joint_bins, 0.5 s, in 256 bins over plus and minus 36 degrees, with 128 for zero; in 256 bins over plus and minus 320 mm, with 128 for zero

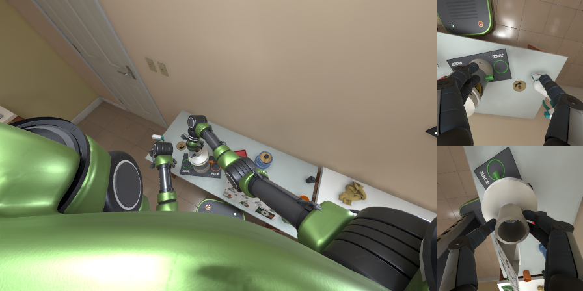R joints -47 35 49 34 -102 64, 419 227 294, 4 -1 -100, 96 -26 4, 40, tips 0 -28 145, 12 29 146, -12 29 146. L joints 25 -20 115 -34 -73 -120, 319 399 276, 0 0 -100, 15 99 0, 103, tips 0 60 146, 12 -60 147, -12 -60 147. Torso joints 818. Base. Camera 93 16 1116, 43 10 -90, 22 -97 0

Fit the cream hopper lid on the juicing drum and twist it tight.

128 140 83 126 156 110 51 128 128 128 128 128 128 128 128 128 128 128 128 128 128 128 209 128 128 128 128 128 128 128 128 128 128 128 128 128
